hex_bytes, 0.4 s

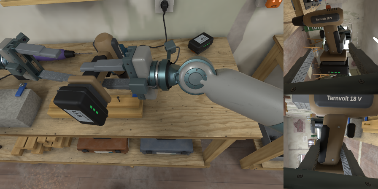R -157 321 282, -96 19 22, 16 98 -12, 46. L -248 329 326, 97 0 -25, 0 -100 0, 90. Camera 635, -7 83 56, 100 8 0

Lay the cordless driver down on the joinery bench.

9CF9656F54A47C4770B817F78027F28008008004C2
